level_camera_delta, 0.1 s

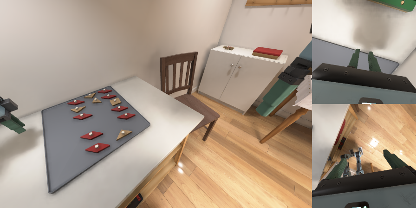R 279 145 150, 0 100 0, 100 0 -1, 110. L -538 339 248, 1 100 1, -73 0 68, 27. Base. Head 0 41. Camera 421, 0 66 75, 100 0 0

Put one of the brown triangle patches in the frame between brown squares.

R500500500 L527499547500500500500 B500500500
